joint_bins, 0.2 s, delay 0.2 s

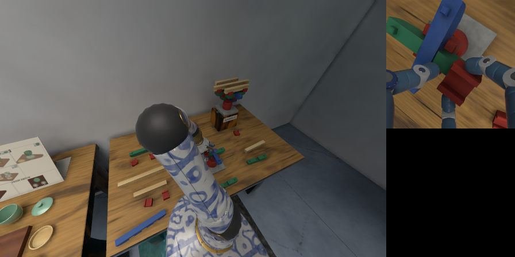R joints -47 26 -61 133 0 30 -99, 379 -133 168, -2 -39 -92, 2 92 -39, 39, tips 0 -23 144, 26 12 146, -27 12 146. Torso joints 576. Base. Head -24 45. Camera 14 118 803, 65 -29 -70, -41 -91 0

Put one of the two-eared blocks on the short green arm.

127 127 127 128 127 129 128 79 128 119 129 136 133 129 120 133 129 128 128 128 128 128 128
